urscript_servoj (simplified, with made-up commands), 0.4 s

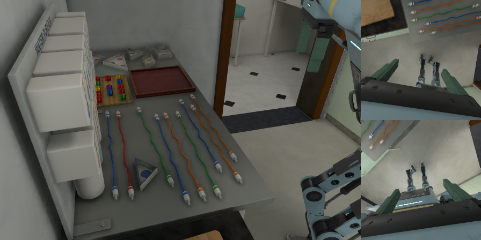R joints 147 28 -69 106 -43 112 -86, 312 -109 1238, -13 0 -99, 0 -100 0, 110. L joints 139 46 -70 113 -59 115 -103, 376 213 1188, 0 0 -100, 0 -100 0, 110. Torso joints 412. Base. Camera 574 843 1409, 11 -82 -56, -99 -15 1
right: servoj([2.5591, 0.4963, -1.2076, 1.8549, -0.7579, 1.9581, -1.4997])
right: rq_move(0)
left: servoj([2.4211, 0.8018, -1.2164, 1.9705, -1.0247, 2.0133, -1.7972])
left: rq_move(0)
set_torso([0.412])
set_base([0.000, 0.000, 0.0000])

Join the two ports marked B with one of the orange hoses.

right: servoj([2.5412, 0.4885, -1.2741, 1.8508, -0.8167, 1.9404, -1.4089])
left: servoj([2.4195, 0.8023, -1.2175, 1.9695, -1.0257, 2.0128, -1.7989])
